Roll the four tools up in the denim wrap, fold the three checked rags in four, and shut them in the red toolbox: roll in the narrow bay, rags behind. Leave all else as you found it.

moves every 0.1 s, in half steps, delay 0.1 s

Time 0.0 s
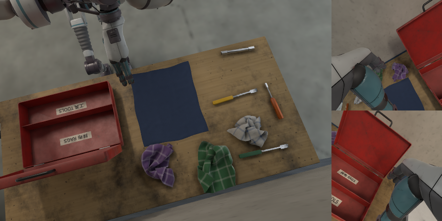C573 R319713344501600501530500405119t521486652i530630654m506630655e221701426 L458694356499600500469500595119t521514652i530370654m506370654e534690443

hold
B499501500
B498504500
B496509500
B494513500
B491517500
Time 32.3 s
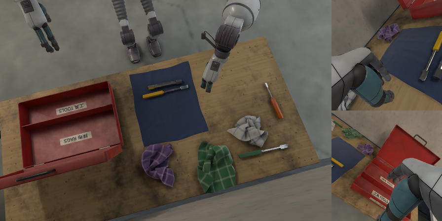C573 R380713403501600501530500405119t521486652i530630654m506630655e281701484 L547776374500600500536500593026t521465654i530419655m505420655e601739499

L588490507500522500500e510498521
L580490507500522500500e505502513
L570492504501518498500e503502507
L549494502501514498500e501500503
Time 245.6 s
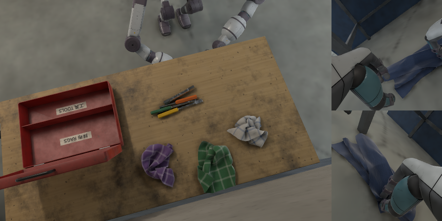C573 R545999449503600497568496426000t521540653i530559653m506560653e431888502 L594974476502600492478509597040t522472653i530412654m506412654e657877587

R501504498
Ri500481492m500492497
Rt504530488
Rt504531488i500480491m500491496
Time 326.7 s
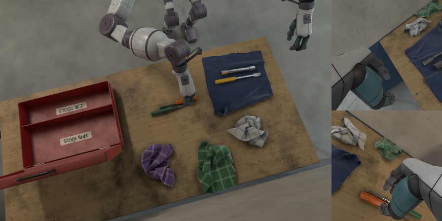C573 R518783360500600500522500402034t521531653i530585655m506585654e426772449 L650772422501600492484508598036t521470653i530414655m506414654e675783542

R414512460e455490520
R414512460500496500500e455488520
R414514463e460490519
R417516462499498502500e466494518
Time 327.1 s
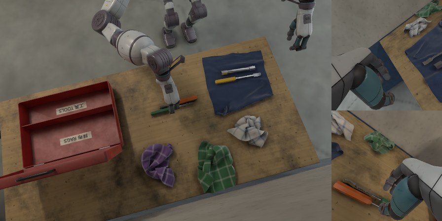C573 R500786351500600500524500403034t521531653i530585655m506585654e417770453 L650772422501600492484508598036t521470653i530414655m506414654e675783542

R430518468499498502500
R441524474500498500500
R460530484
R475530490
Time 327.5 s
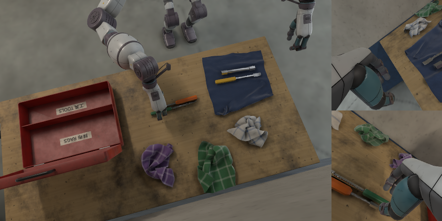C573 R487790345500600500526500403034t521531653i530585655m506585654e411770456 L650772422501600492484508598036t521470653i530414655m506414654e675783542

R488524496
R494514498
R498508499
hold
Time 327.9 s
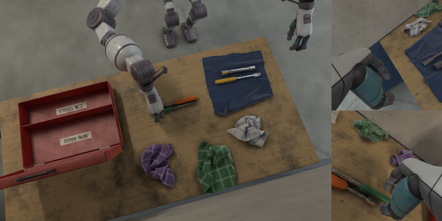C573 R484794344500600500526500403034t521531653i530585655m506585654e410771458 L650772422501600493484508598036t521470653i530414655m506414654e675783542

R500500500
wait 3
R500502500
R502504501
R502508501
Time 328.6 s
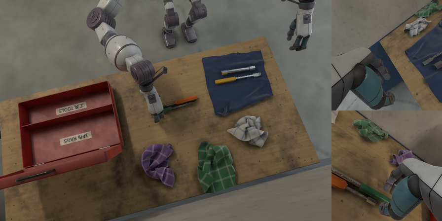C573 R484795344500600500526500403034t521531653i530585655m506585654e410771458 L650772422501600493484508598036t521470653i530414655m506414654e675783542

R503510499
R503512499
R503512499
R502512501500498500500
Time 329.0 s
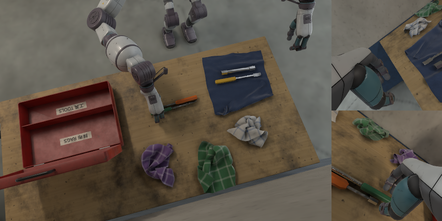C573 R484797344500600500526500403034t521531653i530585655m506585654e410772458 L650772422501600493484508598036t521470653i530414655m506414654e675783542

R502512501
R500512500
R501510498
R503510499
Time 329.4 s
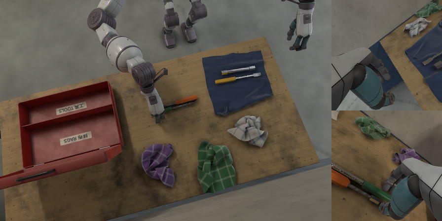C573 R485799344500600500527500404034t521531653i530585654m506585654e410773458 L650772422501600493484508598036t521470653i530414655m506414654e675783542

R500500500
hold
hold
hold
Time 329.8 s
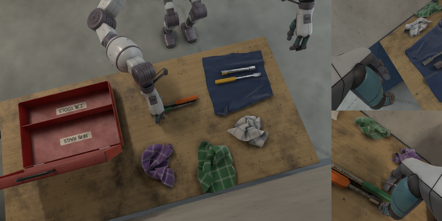C573 R485799344500600500527500404034t521531653i530585654m506585654e410773458 L650772422501600493484508598036t521470653i530414655m506414654e675783542

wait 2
Rt500502500i500498500m500498500
Rt500505500i500496500m500496500
Ri500496500
Rt500504500i500495500m500496500
Rt500503500i500495500m500496500
